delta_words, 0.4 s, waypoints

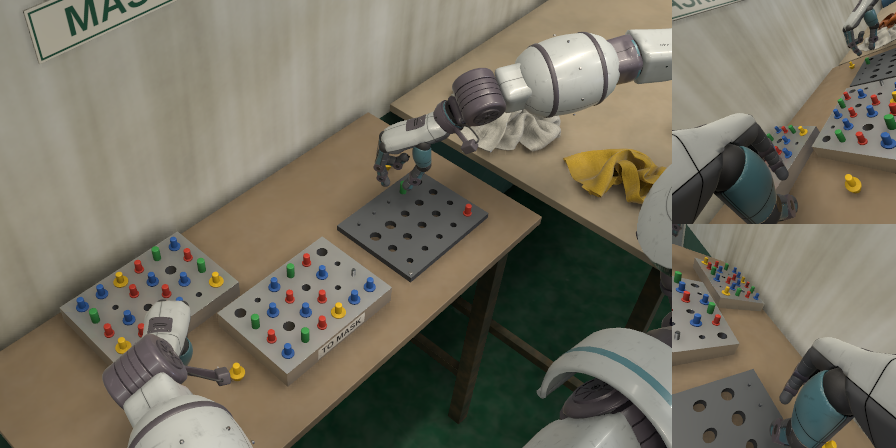R 140 1110 1191, -8 100 1, -98 -8 19, 11, tips 22 36 153, 23 80 155, 9 54 93. L -236 1087 753, -3 97 23, 13 23 -96, 11, tips 21 -36 153, 23 -80 155, 9 -54 93. Base. Camera 2031, 1 72 69, 100 -1 0

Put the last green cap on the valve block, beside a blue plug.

R right 21 down 36 away 57 tipright 1 open 1t500500500i500499500m500500500 L right 0 tipaway 0 open 1t500500500i500500500m500500500 B500500500
